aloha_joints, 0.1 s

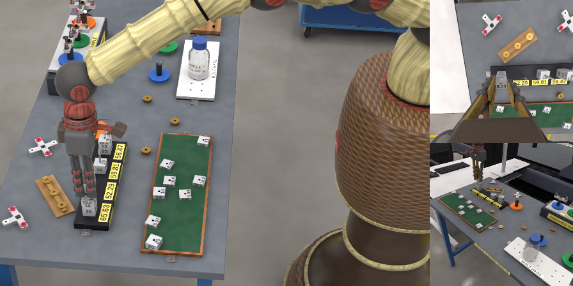R joints -19 61 9 49 0 60 21, 791 269 111, 0 0 -100, -3 -100 0, 27. Torso joints 212. Camera 529 1379 1231, -1 -75 -66, -100 -3 4
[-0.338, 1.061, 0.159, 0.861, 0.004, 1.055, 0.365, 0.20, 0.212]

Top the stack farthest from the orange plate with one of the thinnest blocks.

[-0.338, 1.066, 0.162, 0.860, 0.003, 1.045, 0.365, 0.14, 0.212]
